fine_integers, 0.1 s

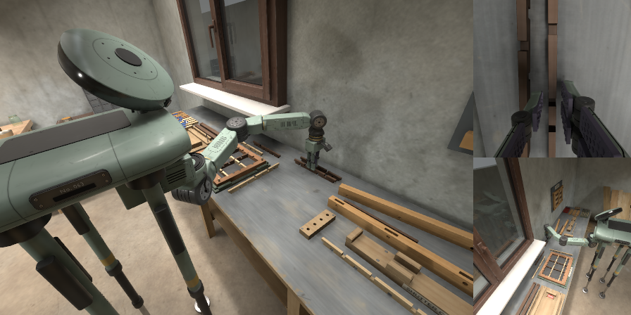R 843 -19 33, 0 0 -100, -100 -1 0, 21. Base. Camera 89 -610 672, 41 75 -52, 84 -53 -12
84289,-1883,3311,22325,-22080,-79,2131,0,0,0

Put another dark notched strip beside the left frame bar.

84289,-1883,2011,22337,-22099,-64,2134,-5,3,0
